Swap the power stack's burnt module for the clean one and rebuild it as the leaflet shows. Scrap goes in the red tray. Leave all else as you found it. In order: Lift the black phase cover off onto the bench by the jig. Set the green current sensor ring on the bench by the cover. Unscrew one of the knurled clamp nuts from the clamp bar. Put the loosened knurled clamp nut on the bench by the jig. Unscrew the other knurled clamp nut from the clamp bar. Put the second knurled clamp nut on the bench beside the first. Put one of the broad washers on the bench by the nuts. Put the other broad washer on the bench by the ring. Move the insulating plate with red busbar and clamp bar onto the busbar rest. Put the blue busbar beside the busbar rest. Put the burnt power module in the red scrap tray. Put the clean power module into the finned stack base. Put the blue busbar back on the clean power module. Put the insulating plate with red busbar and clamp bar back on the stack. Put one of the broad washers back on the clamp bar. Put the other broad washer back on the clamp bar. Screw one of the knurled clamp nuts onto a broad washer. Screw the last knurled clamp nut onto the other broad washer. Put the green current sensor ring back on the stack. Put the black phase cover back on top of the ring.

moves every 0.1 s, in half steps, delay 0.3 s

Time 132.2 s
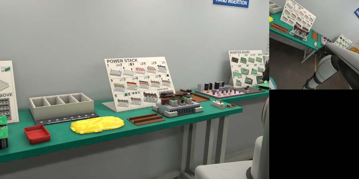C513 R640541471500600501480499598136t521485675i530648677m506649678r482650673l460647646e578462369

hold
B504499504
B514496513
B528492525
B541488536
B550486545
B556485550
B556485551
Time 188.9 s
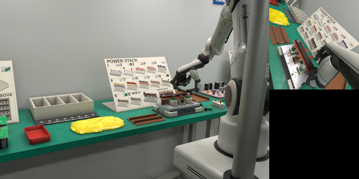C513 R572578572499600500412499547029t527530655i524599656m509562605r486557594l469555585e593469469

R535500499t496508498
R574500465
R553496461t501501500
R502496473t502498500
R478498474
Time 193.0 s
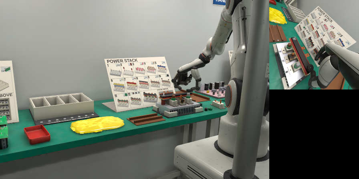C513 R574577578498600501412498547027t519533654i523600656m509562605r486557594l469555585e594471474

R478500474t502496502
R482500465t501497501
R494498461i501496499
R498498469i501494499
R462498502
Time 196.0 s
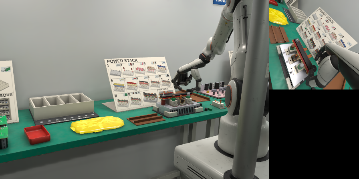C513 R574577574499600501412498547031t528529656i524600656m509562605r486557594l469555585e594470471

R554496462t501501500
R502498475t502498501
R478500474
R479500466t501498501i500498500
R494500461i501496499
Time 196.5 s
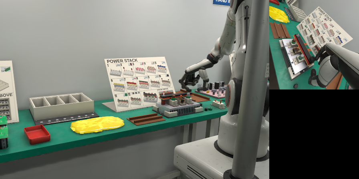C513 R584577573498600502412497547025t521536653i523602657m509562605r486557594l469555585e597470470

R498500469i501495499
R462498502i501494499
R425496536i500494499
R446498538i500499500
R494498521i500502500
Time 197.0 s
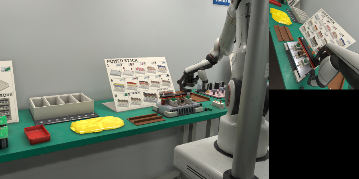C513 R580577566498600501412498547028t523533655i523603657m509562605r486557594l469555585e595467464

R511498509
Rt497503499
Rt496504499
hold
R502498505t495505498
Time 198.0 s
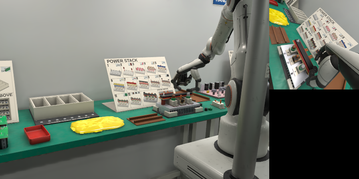C513 R573577572498600501412498547030t526530655i524600656m509562605r486557594l469555585e593469470

R577498464t501505499
R554496462t503499500
R500498474t504496501
R478500474
R481500466
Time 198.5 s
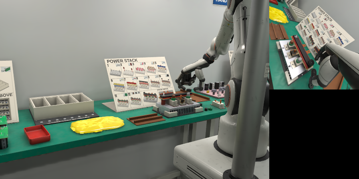C513 R582577574498600501411498546023t519537653i524600656m509562605r486557594l469555585e596470472

R494500461i501496499
R498500467i501494499
R462498502
R424496538i500494499
R445498540i500499500
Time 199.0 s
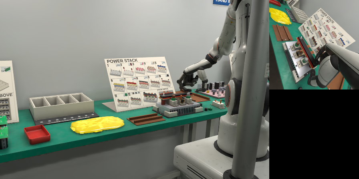C513 R580577567498600501412498547028t523533654i523604657m509562605r486557594l469555585e595467466

R495498522i500502500
R518498520
R517498528t496503500
R505498535t494504499
R501500530t494506498
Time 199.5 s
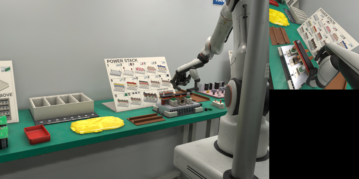C513 R571577572499600500412499547028t527530655i524599656m509562605r486557594l469555585e593469469

R535500499t496508498
R574500465t499507498
R554498462t501501500
R502498475t502498500
R478500474t502497501i500499500
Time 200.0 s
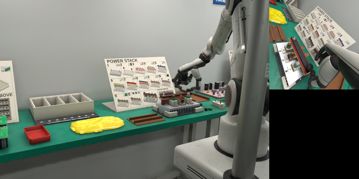C513 R577577577499600500411499546026t521534654i524600656m509562605r486557594l469555585e595471473

R480500464
R494498461i501496499
R498500469
R462498504i501494499
R425496536i500495499
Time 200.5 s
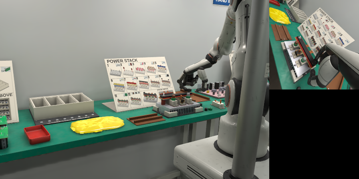C513 R581577569498600501412498547028t523533655i523604657m509562605r486557594l469555585e595468467

R448498537i500499500
R495498524i500501500
R519498523i500502500
R518500529t496504499
R505500535
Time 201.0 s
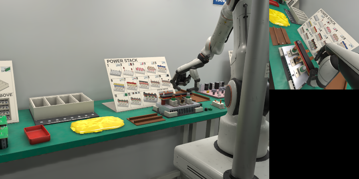C513 R571577571499600500411499546028t525530655i524598656m509562605r486557594l469555585e592468468

R499500530t494506498
R536498497t496507497
R575500464t500506498
R552496463t502501500
R502498475t502498501
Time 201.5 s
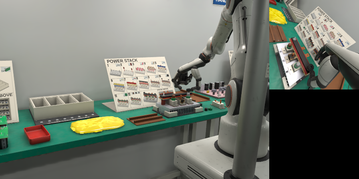C513 R574577578498600501412498547029t521531655i524600656m509562605r486557594l469555585e594471473

R479500477i500499500
R483500467t501498501
R496500462i500496500
R499500470i501495499
R464498505i501495499
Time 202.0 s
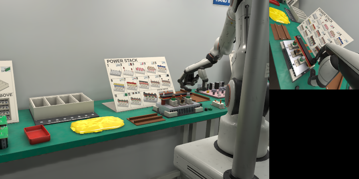C513 R581577571498600501412498547027t523534654i523603657m509562605r486557594l469555585e596469468

R424498538
R446500538i500499500
R494498521i500501500
R514496508
R509498506t495502499
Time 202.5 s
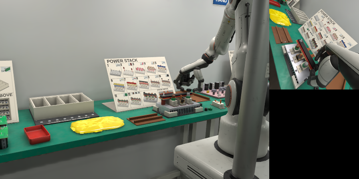C513 R573577569498600501411498547026t524533655i524599656m509562605r486557594l469555585e593468467

Rt494502499
Rt493502499
R506498507t492502499
R510498517t491502499
R514498529
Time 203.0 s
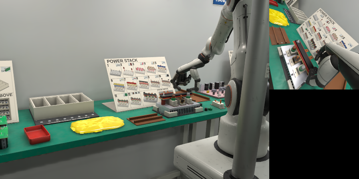C513 R571577571498600501412498547027t528532655i524599656m509562605r486557594l469555585e593468469

R510496539t489503499
R510496539t486505498
R550498514t485507498
R588504486t483507498
R555504471
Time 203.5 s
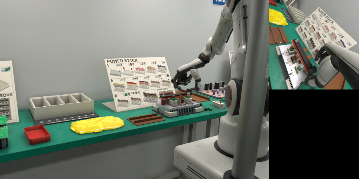C513 R572577574498600500412498548031t533529655i524599656m509562605r486557594l469555585e593470471

R502498475t503499501
R476498473t506498501
R478500463t506498501i500499500
R493498458
R502498468i501496499
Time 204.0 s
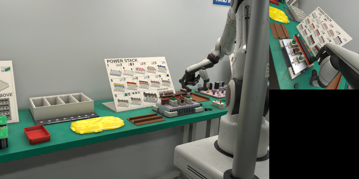C513 R583577573498600502412497547025t517535654i523601657m509562605r486557594l469555585e597469470

R491500505i501494498
R477500540i501494498
R481500537i500496499
Ri500499500
R498496499i500502501
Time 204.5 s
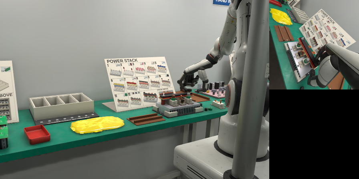C513 R580577567498600501412498547027t524533655i524601657m509562605r486557594l469555585e595467465

hold
R503498499
R530498501
R552498504
R529500499
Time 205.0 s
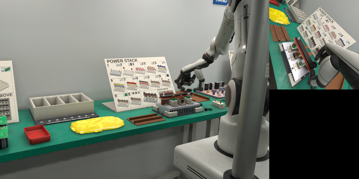C513 R577577572498600501411498547026t523533655i524600656m509562605r486557594l469555585e595469469

R494500489
R477498476
R479498466i500498499
R491500459
R498498467i501495498
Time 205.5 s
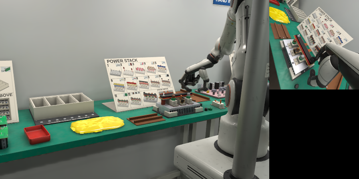C513 R583577572498600501412498547027t523533655i523602657m509562605r486557594l469555585e597469470

R462498502i501494498
R424496538i501495499
R443498539i500499500
R493498523i500501501
R518498520
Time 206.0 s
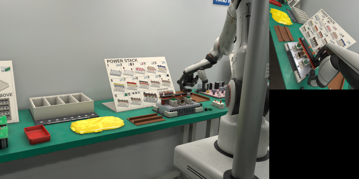C513 R578577567498600501412498547027t524533655i524600656m509562605r486557594l469555585e594467465

R517498528t496504499
R509498536t492504499i500501500
R510500534t490505499
R547500511t484507498
R587502483t481509498
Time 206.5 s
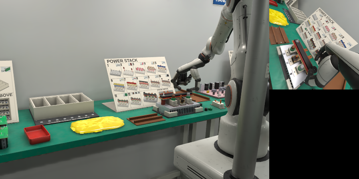C513 R572577573498600500412498547029t533530655i524599656m509562605r486557594l469555585e593469470

R556502473
R502500475t501499500
R476498473t505497501i500499500
R477498465
R491498459
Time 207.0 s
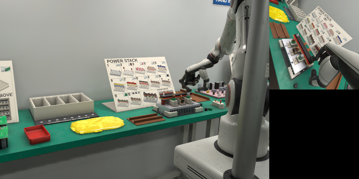C513 R584577573498600502412497547024t518536654i524601657m509562605r486557594l469555585e597470470

R496498466i501496498
R463498500i501493498
R425498536
R446500538i500499500
R495498522i500501500
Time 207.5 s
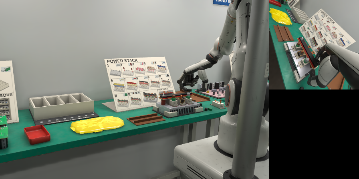C513 R580577566498600501412498547028t523533654i523603657m509562605r486557594l469555585e595467464

R518496520i500502501
R517498528t496503500
R509498536t492503499
R509498536t490504499
R549500511t488507499
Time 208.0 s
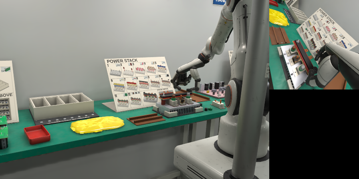C513 R572577572498600500412498547028t529531655i524599656m509562605r486557594l469555585e593469470

R587502483t485508498
R555502471t490505498
R502500475t498500500
R476498473t502498501
R477498465i500498499
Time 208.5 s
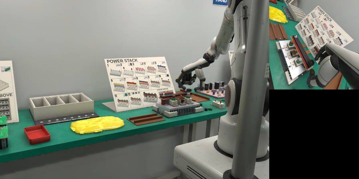C513 R582577574499600502412498547026t524534655i524600657m509562605r486557594l469555585e596470471

R491498459
R503500467i501496498
R492500503i501493498
R477500540i501493498
R481500537
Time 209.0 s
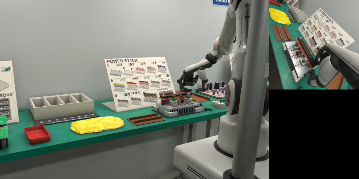C513 R580577567498600501412498547029t523533655i523605657m509562605r486557594l469555585e595467466

Ri500499500
Ri500502501
hold
R499498497t500504500i500498501
Rt501507500i500495501
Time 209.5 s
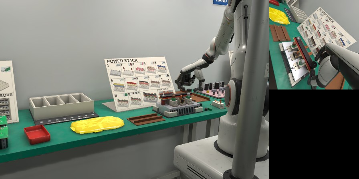C513 R578577572499600500411499546025t523533655i524598655m509562605r486557594l469555585e595469470

hold
Ri501494500
Ri501494500
Rt500501500i501494500
Rt500502500i500494500
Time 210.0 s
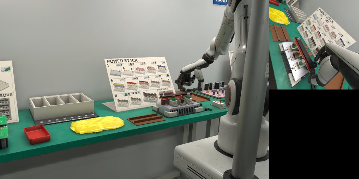C513 R577577572498600501411498547018t524539655i524595657m509562605r486557594l469555585e595469469

Rt500503500i500494500
Rt500504499i501494499
Rt500504500i500499499
Rt500501499i500496498l501500499
Rt500503498i501494497m500500497r500501496l501501497
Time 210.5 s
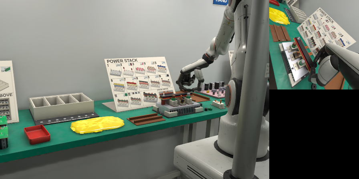C513 R577577572498600501411498547011t524542655i525587658m509561605r486557594l469555585e595469469

Rt501505497i502491496m500500495r500500496l501501496
Rr500500496l501501496
Rt500507498i501492497m500500495r500500496l501501496
Rm500500496r500501496
Rm500500496r500501496l500501497
R501498498500498500500m500500496r500501496l500501497
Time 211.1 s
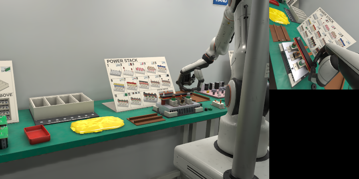C513 R577577572498600501412498547009t525543654i526586657m509562600r486557589l470557580e595469469

R501496498500484500500t501506498m500500496r500501496l500501497
R501494498500470500500m500500496r500501496l500501497
R501494498500464500500m500501497l500501497
R501494498499464502500i502491496m500501497r499502498
R501494498499468502500
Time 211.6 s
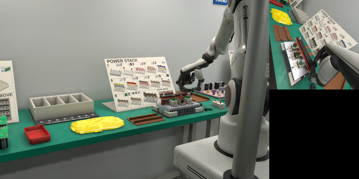C513 R577577572499600501408498539009t525543655i525586658m509562593r486558583l470559575e595469470

R501496498498474499500m500501499r499502499
R501496498498484499500
R501498498
hold
hold
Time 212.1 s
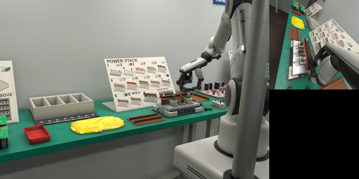C513 R577576572499600501401499511010t525543655i525586658m509563589r485560580l469560572e596474478

hold
R501484498
R501470498
R504462500500502500500
R509466504500506500500
R524476514500520500500
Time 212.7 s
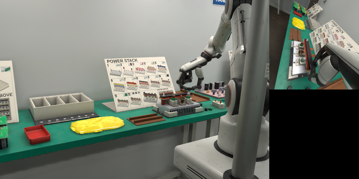C513 R577574572498600500401498511010t525543655i526585657m509563589r485560580l469560572e596475479

R542488524500536500500
R559494530500546500500
R568498534502552501500
R571502537503556499500
R569510537503554499500
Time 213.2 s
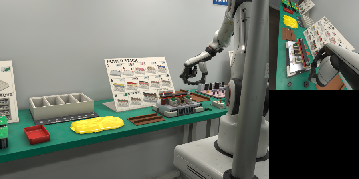C513 R584568576498600500405499530010t525543655i526585657m509564589r485560580l469560572e597473476

R557534530503546499500
R545562522503536497500
R529584514503524497500
R517592507503514497500
R508584501503508497500
